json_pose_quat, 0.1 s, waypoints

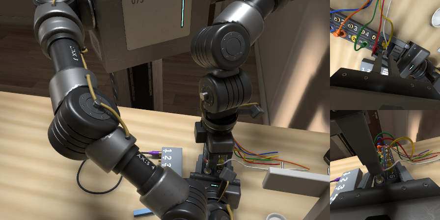R 499 -29 34, -77 60 -24, 61 79 1, 60. L 511 -53 78, -1 0 -100, 91 -42 -1, 17. Base. Camera 798 -320 586, -65 33 -68, 46 89 0
{"right": {"position": [0.499, -0.029, 0.034], "rotation": [0.584, -0.253, -0.744, -0.203], "gripper": 0.060}, "left": {"position": [0.511, -0.053, 0.078], "rotation": [0.002, -0.841, -0.541, 0.002], "gripper": 0.017}, "base": [0.000, 0.000, 0.000]}

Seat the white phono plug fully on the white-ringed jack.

{"right": {"position": [0.499, -0.029, 0.031], "rotation": [0.578, -0.257, -0.748, -0.199], "gripper": 0.050}, "left": {"position": [0.511, -0.053, 0.052], "rotation": [0.000, -0.841, -0.540, 0.001]}}
